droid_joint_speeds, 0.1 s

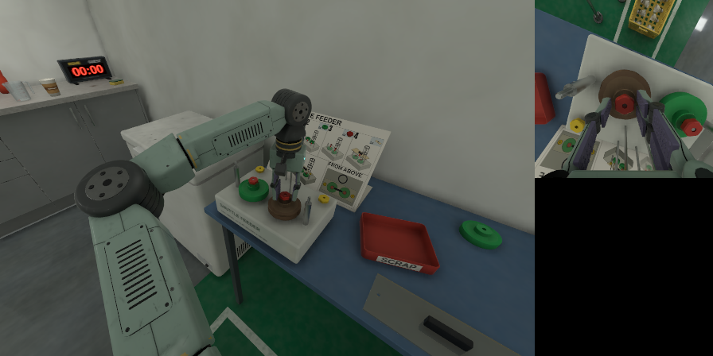R joints -24 104 77 97 74 101 139, 670 -226 114, -1 0 -100, 59 81 -1, 40. Torso joints 620. Base. Camera 238 -27 515, 76 -25 -59, -31 -95 0

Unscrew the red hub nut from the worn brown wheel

[-0.05, 0.13, 0.09, 0.01, -0.14, -0.14, -1.60, 0.83, -0.002, 0.000, 0.000, 0.00]
